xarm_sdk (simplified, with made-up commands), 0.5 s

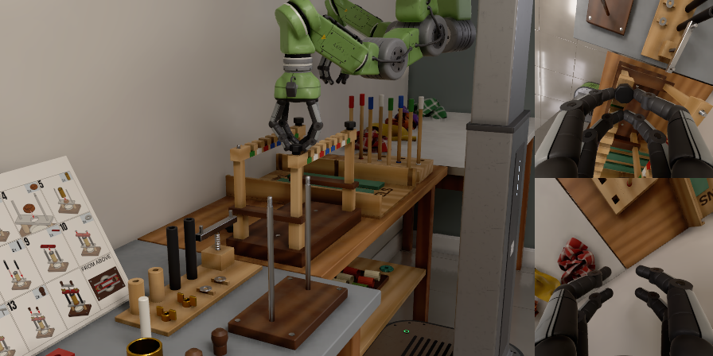R 504 -347 1037, 1 3 -100, 56 83 3, 33, tips 18 -25 146, 18 25 147, -18 24 146, -18 -25 147. L 184 574 1020, 0 0 -100, 96 28 0, 21, tips 18 18 146, 18 -18 146, -18 -5 146, -18 4 147. Base. Camera -407 1739 1301, 48 -84 -26, -87 -49 -2
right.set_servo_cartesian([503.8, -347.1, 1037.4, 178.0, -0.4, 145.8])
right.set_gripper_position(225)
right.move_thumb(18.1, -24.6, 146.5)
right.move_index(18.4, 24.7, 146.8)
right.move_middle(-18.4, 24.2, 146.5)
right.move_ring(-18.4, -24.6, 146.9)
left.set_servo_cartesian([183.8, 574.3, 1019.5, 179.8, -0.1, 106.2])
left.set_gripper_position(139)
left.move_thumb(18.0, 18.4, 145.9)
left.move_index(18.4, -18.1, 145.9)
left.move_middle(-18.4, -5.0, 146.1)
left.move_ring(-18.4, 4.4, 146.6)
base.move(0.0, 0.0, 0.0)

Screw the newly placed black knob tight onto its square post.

right.set_gripper_position(222)
right.move_thumb(18.1, -25.2, 146.5)
right.move_index(18.4, 24.9, 146.6)
right.move_middle(-18.4, 23.4, 147.0)
right.move_ring(-18.4, -24.1, 146.6)
left.set_servo_cartesian([180.7, 573.5, 1019.8, 180.0, 0.0, 95.5])
left.set_gripper_position(33)
left.move_thumb(18.0, -10.9, 129.8)
left.move_index(18.4, 23.0, 120.2)
left.move_middle(-18.4, 35.2, 114.8)
left.move_ring(-18.4, -36.1, 113.9)
